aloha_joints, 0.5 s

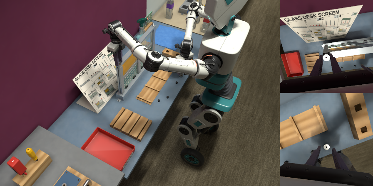R joints 83 24 -114 125 -112 72 -43, 275 -71 776, 0 0 -100, -51 -86 0, 50. L joints 113 38 -105 62 107 -98 23, 568 317 1060, 0 0 -100, 0 -100 0, 29. Torso joints 351. Base. Camera -97 1227 2108, 32 -56 -77, -87 -49 -1
[1.978, 0.661, -1.840, 1.088, 1.861, -1.705, 0.405, 0.23, 1.443, 0.416, -1.987, 2.190, -1.954, 1.264, -0.747, 0.39, 0.351, 0.000, 0.000, 0.000]

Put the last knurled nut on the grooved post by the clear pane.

[1.973, 0.662, -1.842, 1.089, 1.861, -1.702, 0.405, 0.00, 1.436, 0.415, -1.991, 2.177, -1.958, 1.259, -0.756, 0.39, 0.351, 0.000, 0.000, 0.000]
